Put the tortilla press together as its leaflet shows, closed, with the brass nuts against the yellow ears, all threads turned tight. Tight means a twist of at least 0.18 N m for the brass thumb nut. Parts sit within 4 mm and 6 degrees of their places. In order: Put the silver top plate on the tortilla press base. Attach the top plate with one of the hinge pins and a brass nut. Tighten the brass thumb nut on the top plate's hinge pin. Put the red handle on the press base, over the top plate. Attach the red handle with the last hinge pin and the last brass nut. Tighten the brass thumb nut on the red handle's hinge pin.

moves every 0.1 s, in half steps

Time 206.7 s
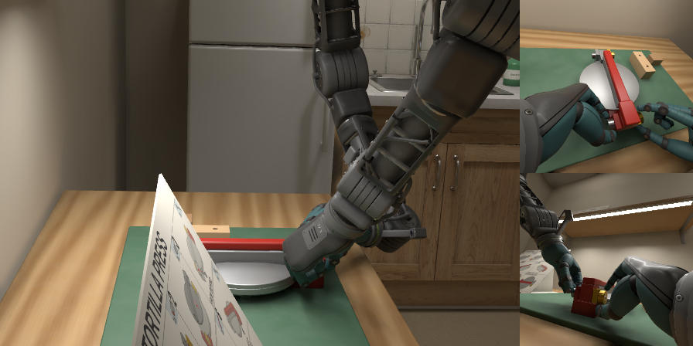C515 R525614555445544428441419496020t515522625i515570625m506544574r490541566e543552650 L527614536524574563593464507015t516474624i515433626m507457575r490460566e560507446

Rt500502500
hold
Rt500506500i500495500 Lt499496500i500506500
Rt500506500 L500500500
Rt500506500i500494500 Lt499496500i500506500
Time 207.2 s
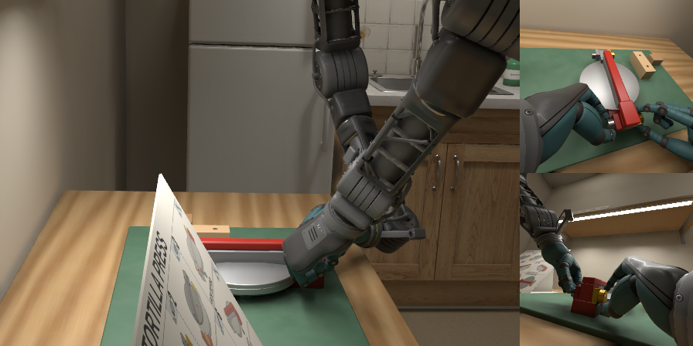C515 R525614554445543428441419496014t515527625i515567626m506544574r490541566e543552650 L526614536524574563593465507010t515472624i515437626m507457575r490460566e560507446

Rt500501500i500494500 Lt500496500i501506500
Rt500502499i500498499 Lt501500500i500502499
Rt502514496i502488496m500500499r500500499 Lt501489497i502512496m500500498r500500499
Rt503526491i504478491m500500497r500500497 Lt502478492i504523490m500500497r500500497
Rt504533487i505471488 Lt503470487i505529486m500500497
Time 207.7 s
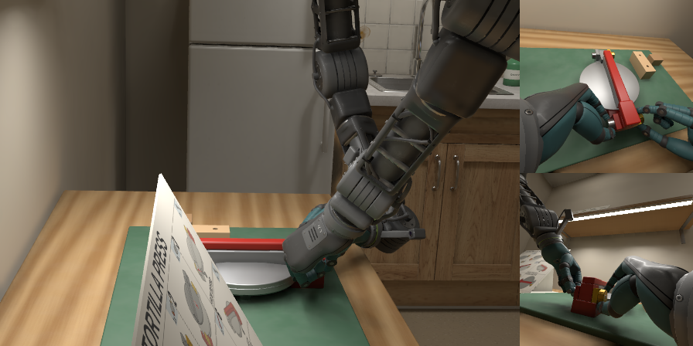C515 R525614554445544428441419496010t515529624i515564625m507544573r490541565e543552650 L526614536524574563593464507006t515470624i516440625m507456573r490460565e560507446

R500498500501500494500m500500497r500500497 L500500500499500506500t503471488m500500497r500500497
R500496500501500484500t503530488m500500497r500500497 L501498502499500516500t503471488i505529486m500500497r500500497
R500494500502500473500m500500497 L504498502499500528500m500500497
R499494498503500462500t504531488m500500497r500500497 L504498502497500538500m500500497r500500497
R497494500504500456500 L506498501496500544500
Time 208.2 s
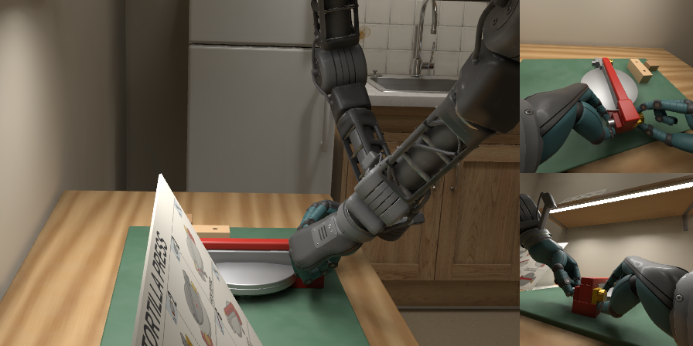C515 R525614554454554429427431495009t514529624i518563625m507544568r490541560e543550656 L527614536510578562598482507006t516469624i517441625m507456568r490459560e573512446

R496494501503500455500t506532487i503473488m500500497r500501497 L506500501497500545500m500500497r500499497e578530518
R496494501503498455500 L506500501496500546500
R494496499503498455500m500500497r500501498 L506500501496500546500m500500497r500499498
R496496501502500458500 L506502501499500544500
R496496501503500465500 L504502502498500537500m500499498r500499498
